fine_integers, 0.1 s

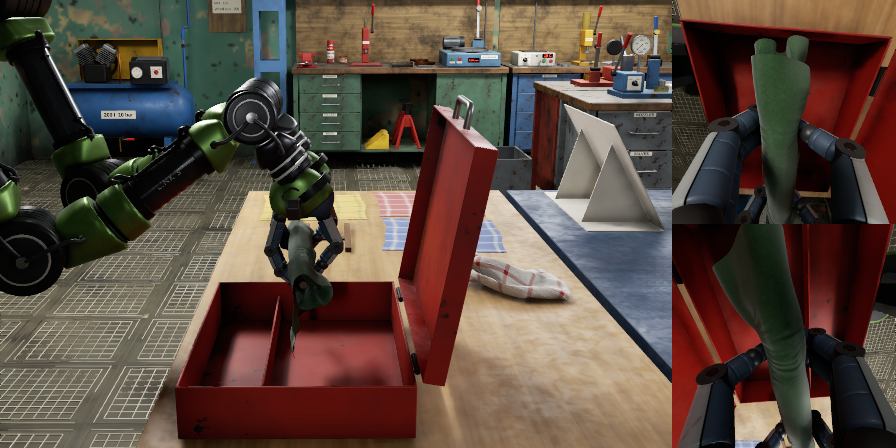R 602 -80 171, 0 1 -100, -100 0 0, 14, tips 0 -16 142, 12 15 146, -12 15 145. L 595 51 172, 0 0 -100, 100 0 0, 2, tips 0 10 140, 12 -9 144, -12 -10 145. Base. Camera 671 -1164 545, -2 96 -27, 100 2 0
60242,-7976,17101,-22217,22190,105,1400,0,-1648,14178,1151,1464,14569,-1152,1460,14535,59535,5124,17212,-22236,-22189,-28,209,0,1005,14042,1152,-865,14440,-1152,-962,14478,0,0,0

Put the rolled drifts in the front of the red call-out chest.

60227,-7949,17285,-22154,22223,34,0,0,801,12952,1151,-857,13472,-1152,-926,13429,59484,5197,17369,-22258,-22194,-15,0,0,-1178,12846,1151,1215,13404,-1152,1188,13369,-1,-839,1
